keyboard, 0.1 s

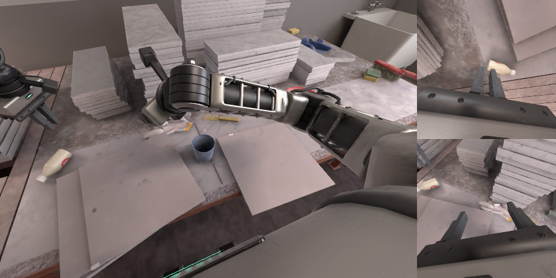R -141 281 334, -53 64 56, 58 -21 79, 84. L -463 338 326, -10 99 7, -14 5 -99, 12. Base. Head -21 52. Camera 1311, 0 78 62, 100 0 0

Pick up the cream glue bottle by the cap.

L> a4 f6 s3 q5 l4 z12
